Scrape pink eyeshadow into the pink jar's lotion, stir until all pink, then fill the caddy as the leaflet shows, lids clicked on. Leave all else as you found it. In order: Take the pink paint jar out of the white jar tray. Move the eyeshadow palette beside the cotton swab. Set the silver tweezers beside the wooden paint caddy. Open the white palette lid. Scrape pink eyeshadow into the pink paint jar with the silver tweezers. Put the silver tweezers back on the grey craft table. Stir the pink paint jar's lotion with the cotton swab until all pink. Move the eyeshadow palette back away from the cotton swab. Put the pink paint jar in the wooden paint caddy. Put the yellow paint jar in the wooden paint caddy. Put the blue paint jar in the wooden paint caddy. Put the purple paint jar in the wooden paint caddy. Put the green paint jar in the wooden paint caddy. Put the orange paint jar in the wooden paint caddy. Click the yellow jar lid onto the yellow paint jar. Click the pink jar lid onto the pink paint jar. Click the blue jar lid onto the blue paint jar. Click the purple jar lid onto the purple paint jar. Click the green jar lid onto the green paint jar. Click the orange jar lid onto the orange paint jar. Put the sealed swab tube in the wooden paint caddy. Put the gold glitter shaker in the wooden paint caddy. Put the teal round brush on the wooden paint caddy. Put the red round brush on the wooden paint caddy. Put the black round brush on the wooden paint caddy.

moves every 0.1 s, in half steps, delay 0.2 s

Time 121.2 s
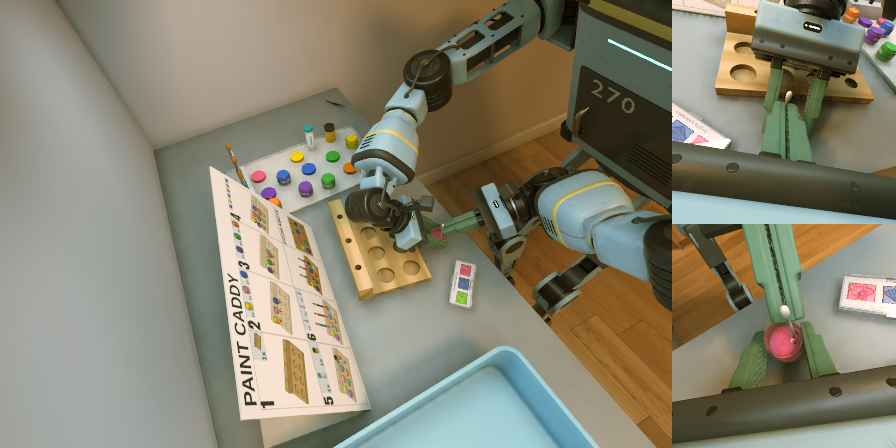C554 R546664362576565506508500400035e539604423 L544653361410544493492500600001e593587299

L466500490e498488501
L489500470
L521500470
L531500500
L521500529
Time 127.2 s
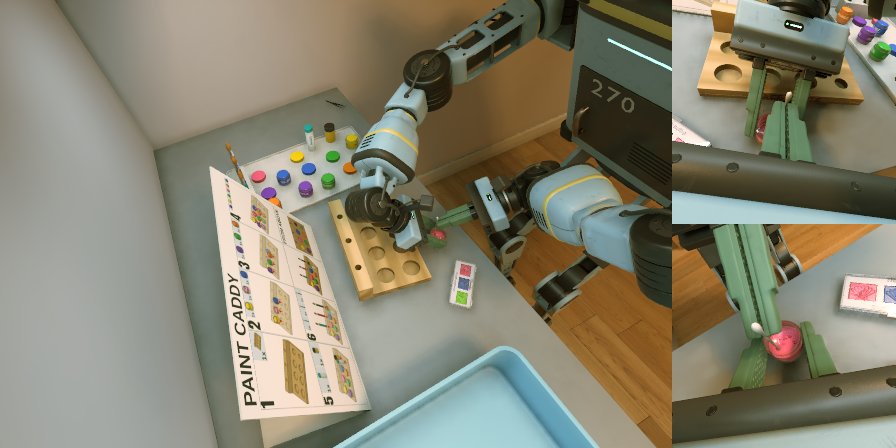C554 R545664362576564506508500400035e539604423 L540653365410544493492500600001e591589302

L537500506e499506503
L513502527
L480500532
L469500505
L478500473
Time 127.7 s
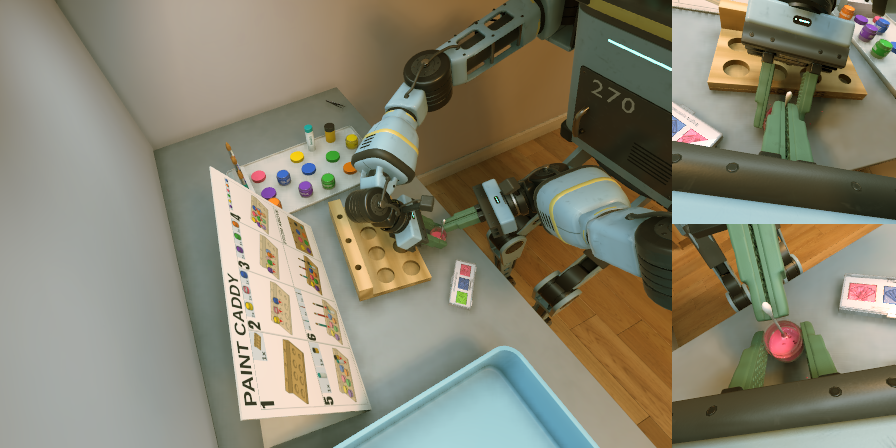C554 R546664362576565506508500400035e539604423 L543653364410544493492500600001e592589301

L508500467
L533500486
L526500516
L503500537
L475500521
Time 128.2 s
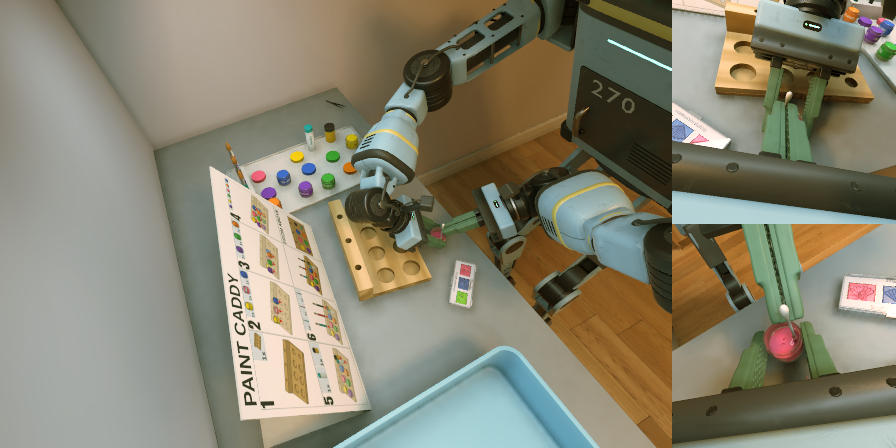C554 R545664362576565506508500400035e539604423 L544653361410544493492500600001e593588298

L464500491
L489500470e506484481
L522500469
L530500498
L521500529
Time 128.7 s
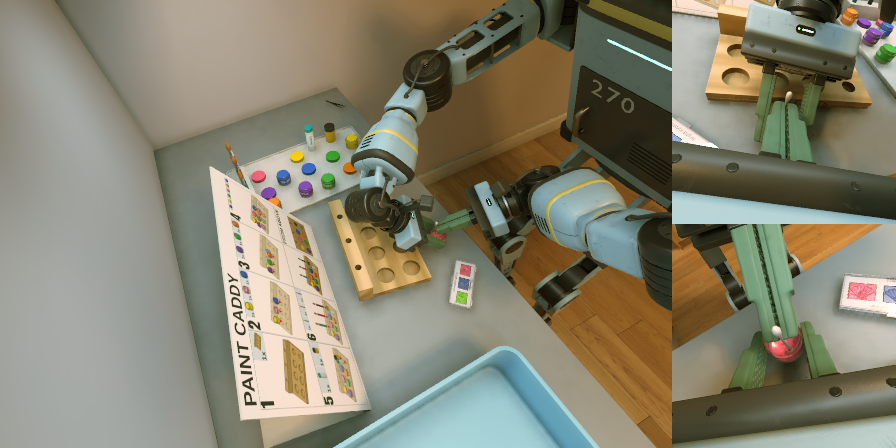C554 R545664362576564506508500400035e539604423 L541653361410544493492500600001e592588300

L491500531
L465500511
L475500481
L502500463
L527500482
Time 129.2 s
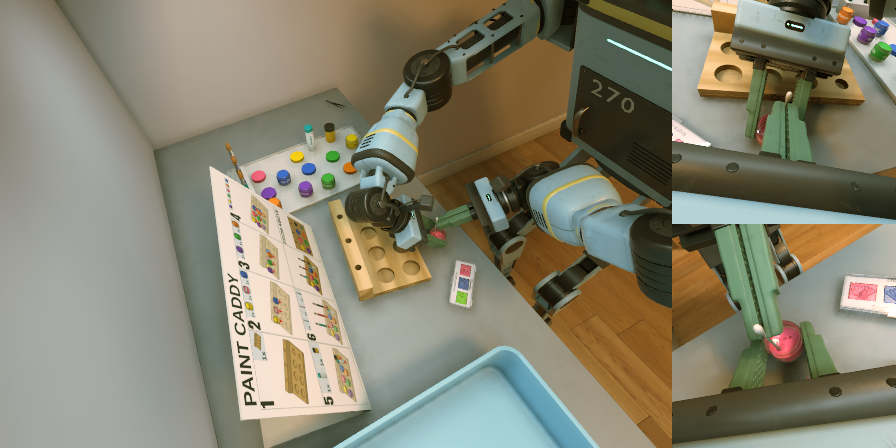C554 R545664362576564506508500400035e539604423 L540653364410544493492500600001e591589302

L533500512
L506500530
L477500530
L476500501
L490500476e504486487
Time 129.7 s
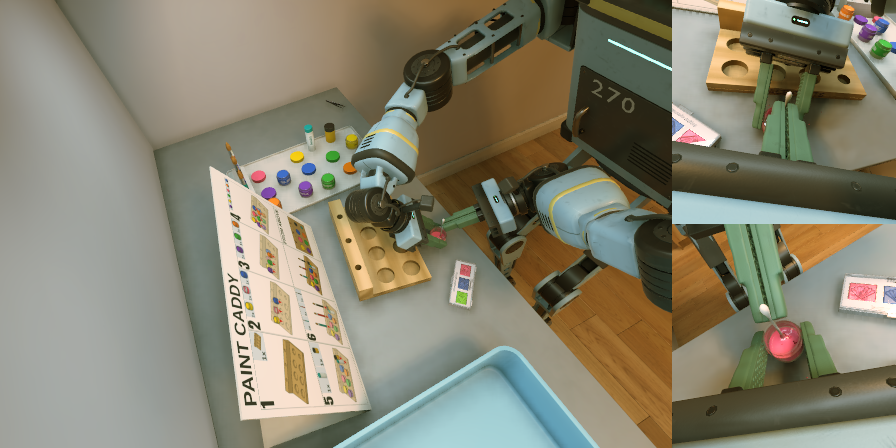C554 R545664362576565506508500400035e539604423 L543653364410544493492500600001e592590301

L497500477
hold
hold
hold
L502498499
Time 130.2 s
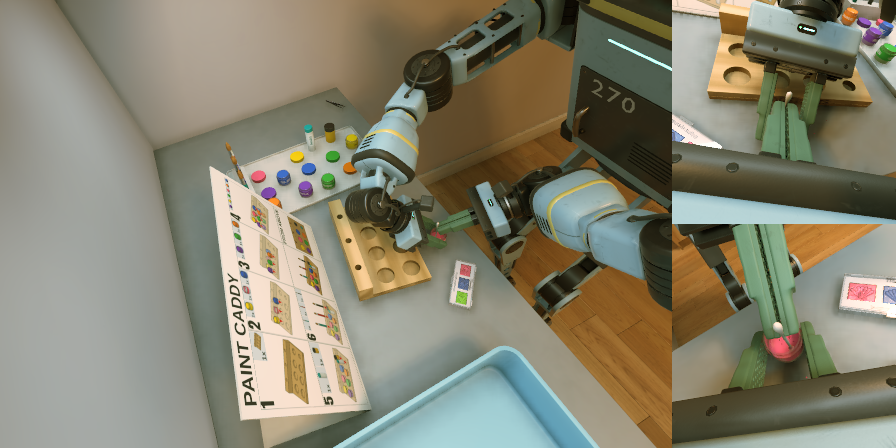C554 R545664362576565506508500400035e539604423 L541653362410544493492500600001e592588300

L513498496
L525500496
L515502517
L496500533
L476500514
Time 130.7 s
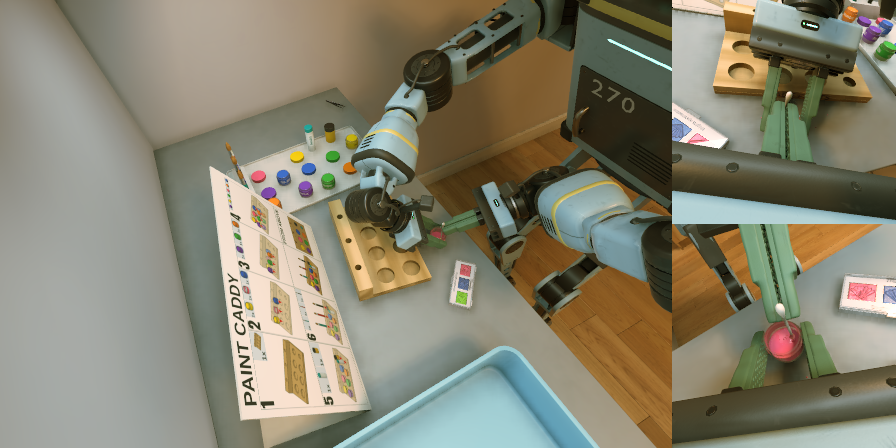C554 R545664362576565506508500400035e539604423 L544653361410544493492500600001e593588299

L468500485
L495500467
L527500473
L531500504
L514500533
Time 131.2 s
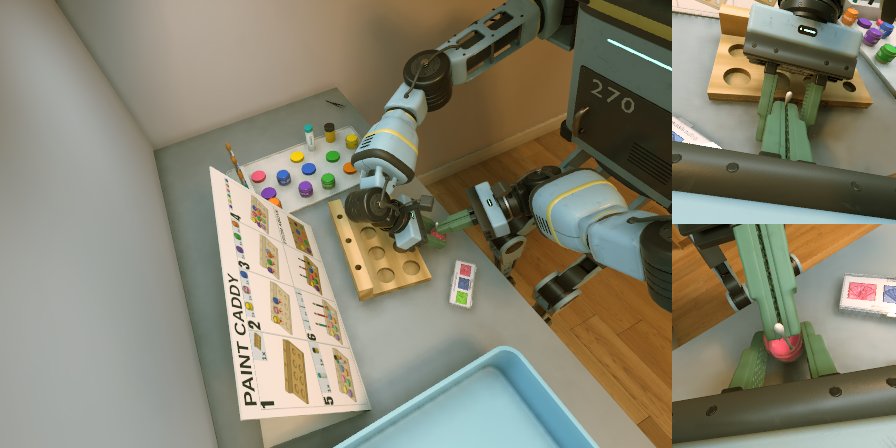C554 R545664362576564506508500400035e539604423 L541653360410544493492500600001e593589299

L485500528
L462500505e493490513
L479500477
L509500464
L530500487
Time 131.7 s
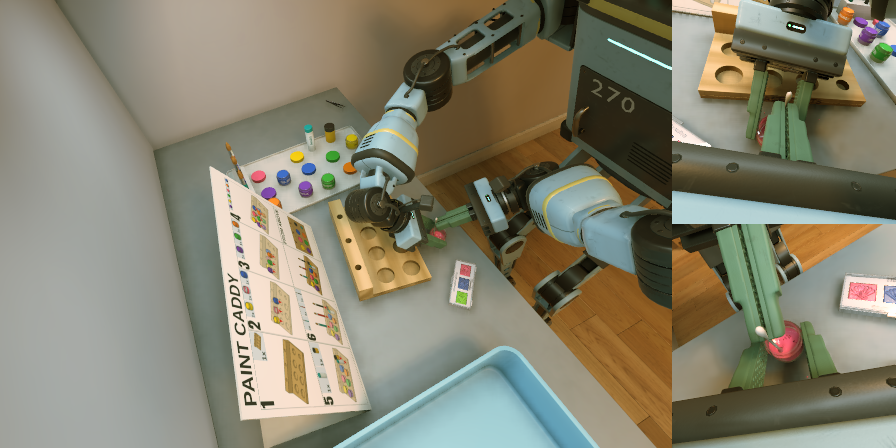C554 R545664362576565506508500400035e539604423 L539653364410543493492500600001e592589302

L530500519
L503500532
L472500525
L470500493
L487500466
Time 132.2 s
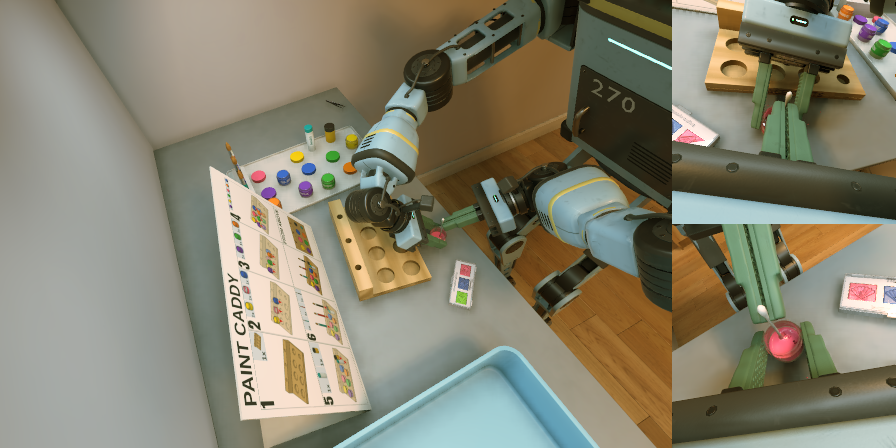C554 R545664362576565506508500400035e539604423 L543653365410544493492500600001e592590301

L517500471
L537500497
L519500524e490506521
L489500537
L470500511
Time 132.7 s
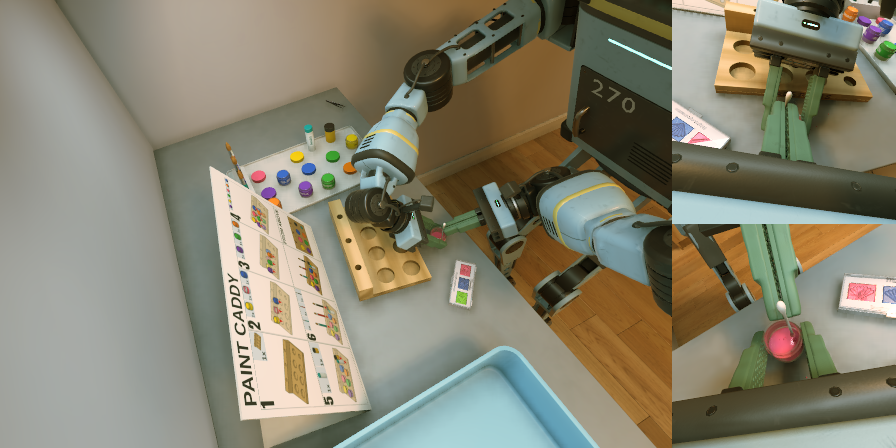C554 R546664362576565506508500400035e539604423 L545653361410544493493500600001e594589298

L471500479
L501500466
L530500480
L528500511
L509500536
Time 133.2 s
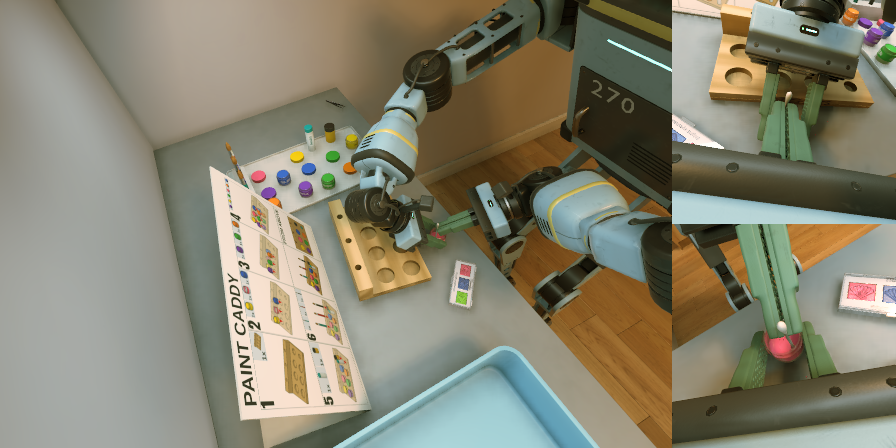C554 R545664362576565506508500400035e539604423 L542653360410544493492500600001e593589299

L480500523
L462500496
L484500472e505484484
L517500467
L530500494
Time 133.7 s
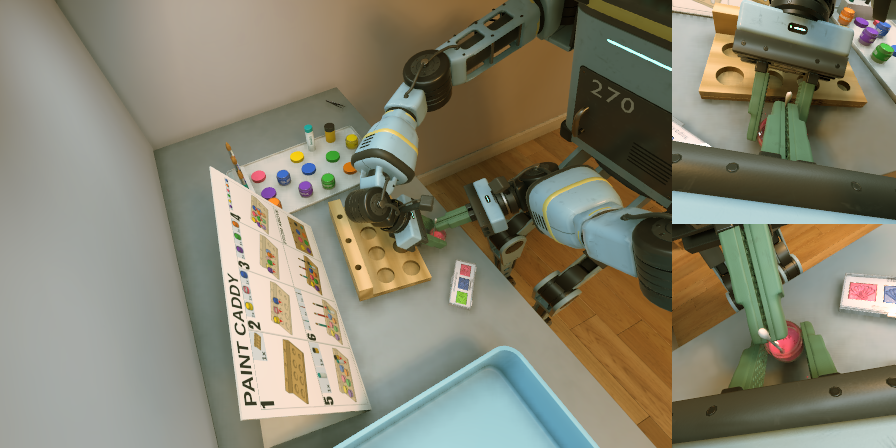C554 R545664362576565506508500400035e539604423 L539653363410544493492500600001e592590301

L526500525
L496500533
L467500519
L471500488
L495500464
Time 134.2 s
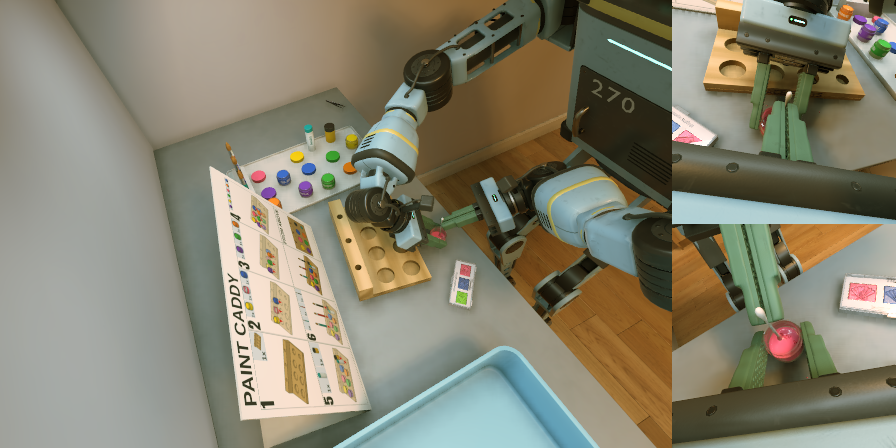C554 R545664362576565506508500400035e539604423 L542653365410544493492500600001e592590301

L523500475
L536500504
L514500529
L481500534
L469500505e494492510
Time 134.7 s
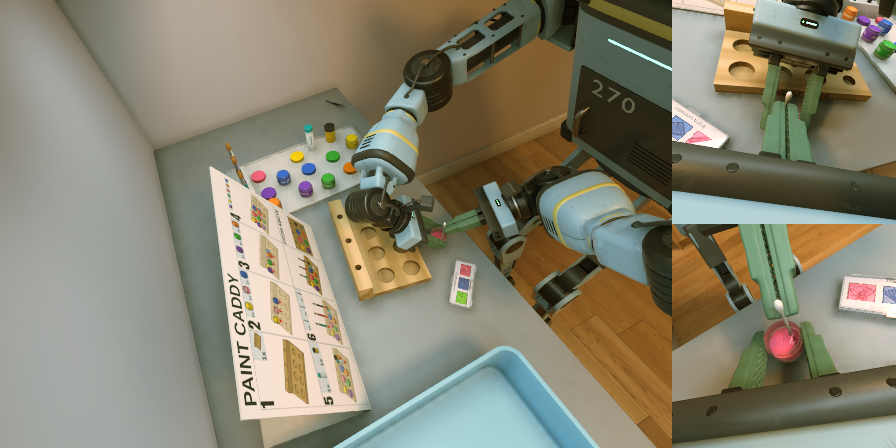C554 R546664362576565506508500400035e539604423 L545653362410544493493500600001e593590298

L475500472e504482485
L502500472
L526500489
L522500500
L508500503
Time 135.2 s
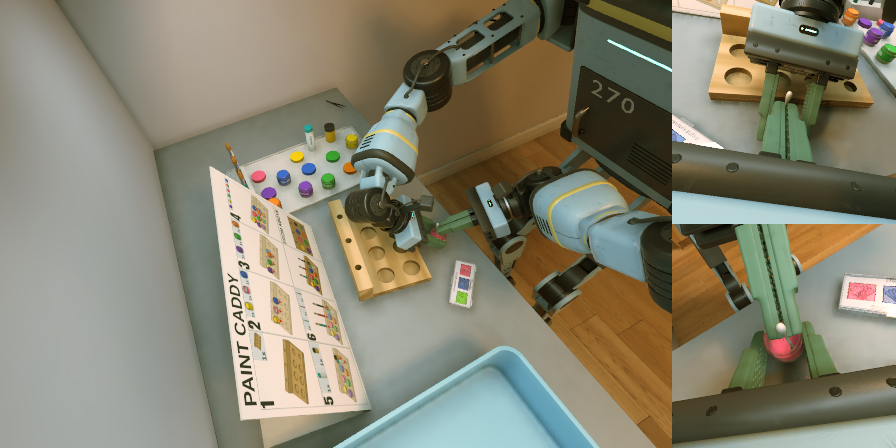C554 R545664362576565506508500400035e539604423 L541653361410544493492500600001e593589299

hold
hold
hold
L501500515
L497500526
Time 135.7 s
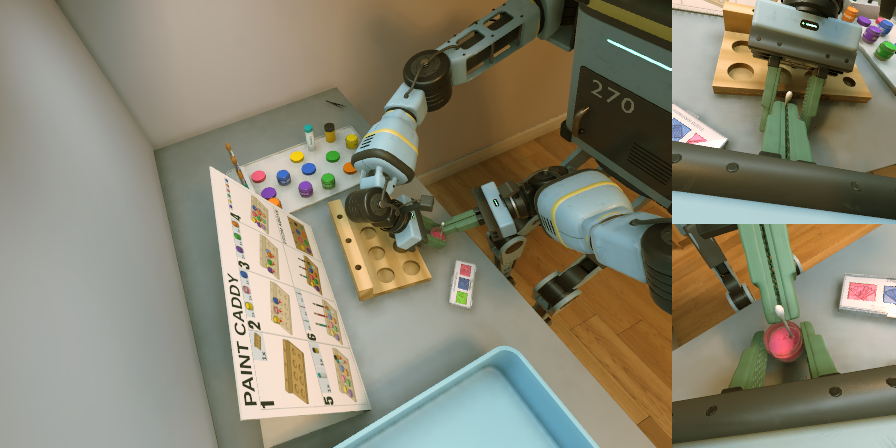C554 R545664362576565506508500400035e539604423 L543653361410544493492500600001e593589299

L480500514
L469500491
L491500473
L523500470
L532500497
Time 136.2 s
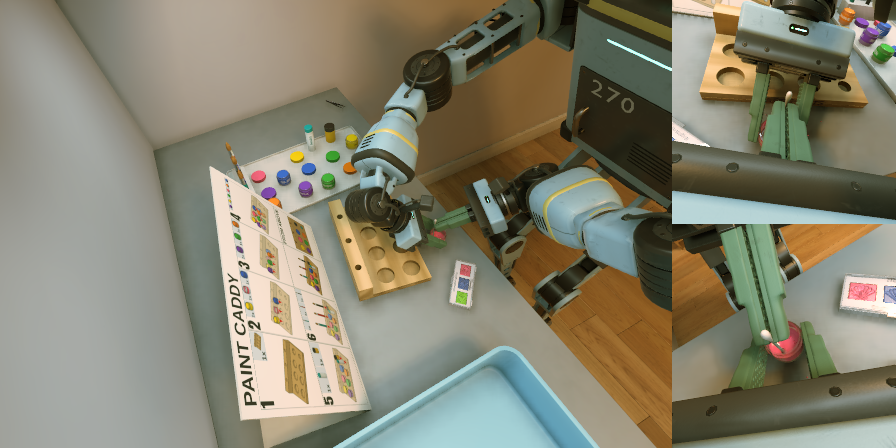C554 R545664362576565506508500400035e539604423 L539653363410544493492500600001e592589301

L521500529
L490500530
L463500512
L475500481e501486493
L502500463
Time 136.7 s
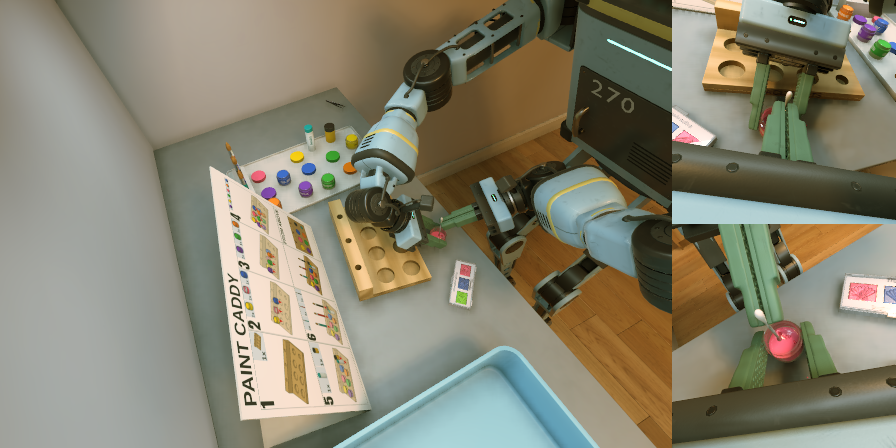C554 R545664362576565506508500400035e539604423 L542653365410544493492500600001e592591301

L527500482
L535500512
L506500530
L475500530
L470500499
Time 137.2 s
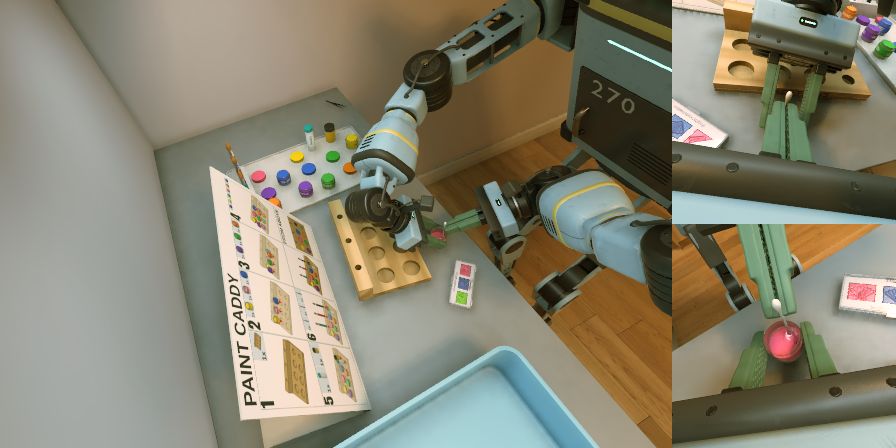C554 R546664362576565506508500400035e539604423 L545653362410544493493500600001e593590299

L482500469
L512500470
L536500491
L524500521
L496500536e486504534
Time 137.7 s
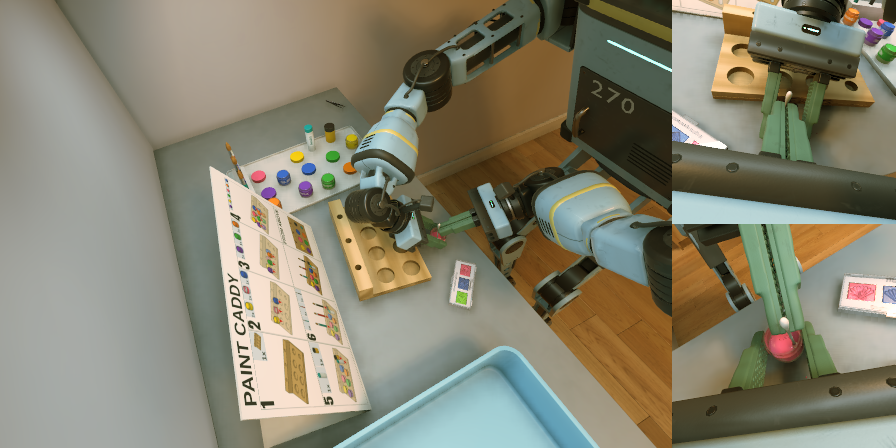C554 R545664362576565506508500400035e539604423 L542653360410544493492500600001e593589298

L472500516
L466500486
L495500469
L527500473
L531500504
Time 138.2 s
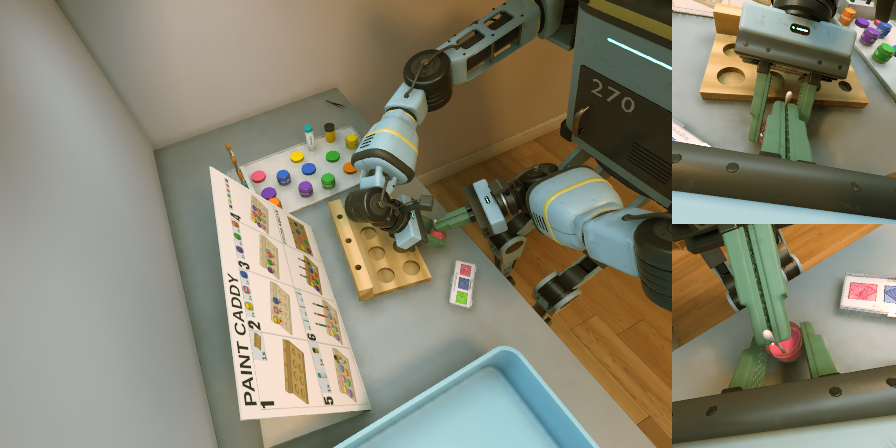C554 R545664362576564506508500400035e539604423 L539653362410544493492500600001e592589301

L514500533
L485500528
L464500505
L479500477
L508500462
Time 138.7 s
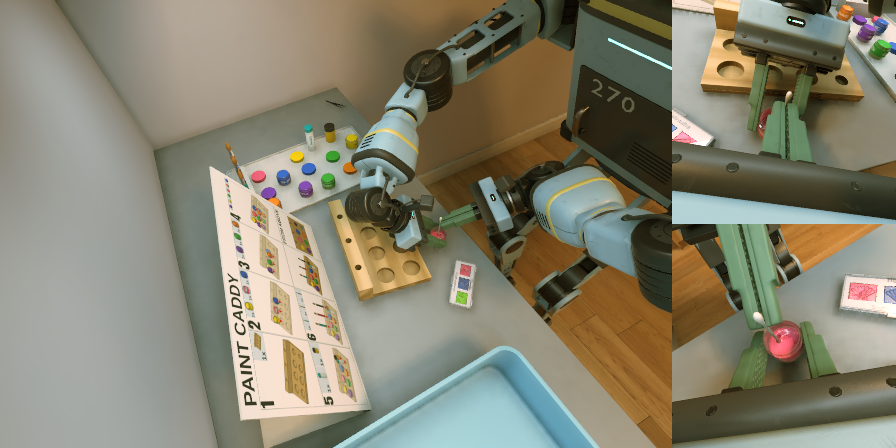C554 R545664362576565506508500400035e539604423 L542653365410544493492500600001e592591301

L529500486
L530500521e492506515
L503500532
L471500523
L470500493
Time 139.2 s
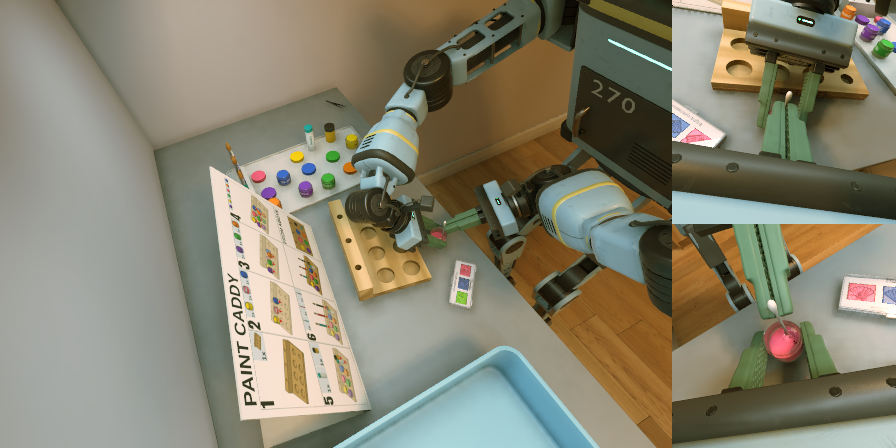C554 R546664362576564506508500400035e539604423 L545653363410544493493500600001e593590299

L487500466
L517500471
L538500499
L520500526
L488500535
